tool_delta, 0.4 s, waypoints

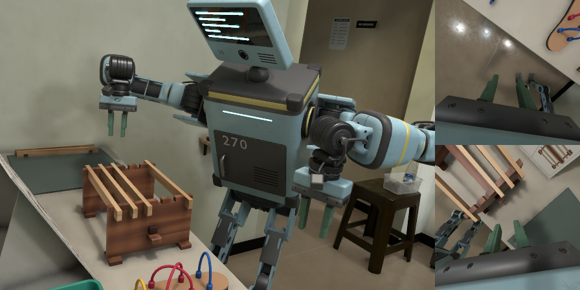R -296 316 1153, 0 99 -14, -100 0 -5, 27. L 246 364 715, -1 100 0, -78 -1 63, 39. Base. Camera 546, 3 27 96, 99 -10 0

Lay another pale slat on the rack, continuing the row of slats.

R388586522495500534500 L500500500 B500500500
